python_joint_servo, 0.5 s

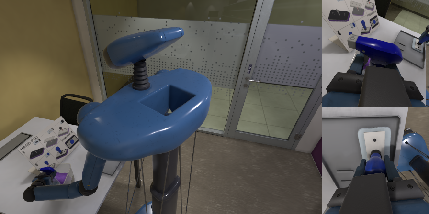R joints -11 15 68 0 -83 69, 515 -129 79, 0 0 -100, -85 -53 0, 46. L joints 44 13 74 66 -85 -91, 542 375 223, 67 -62 -41, -67 -74 0, 50. Torso joints 801. Base. Camera -515 503 1281, 54 -63 -56, -76 -65 0
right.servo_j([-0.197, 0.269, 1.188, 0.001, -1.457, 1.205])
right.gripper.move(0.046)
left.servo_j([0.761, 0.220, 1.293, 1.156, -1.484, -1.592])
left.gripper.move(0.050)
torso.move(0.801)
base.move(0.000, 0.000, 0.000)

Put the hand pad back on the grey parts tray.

right.servo_j([-0.198, 0.268, 1.190, -0.002, -1.458, 1.207])
right.gripper.move(0.036)
left.servo_j([0.759, 0.224, 1.291, 1.154, -1.480, -1.594])
left.gripper.move(0.044)
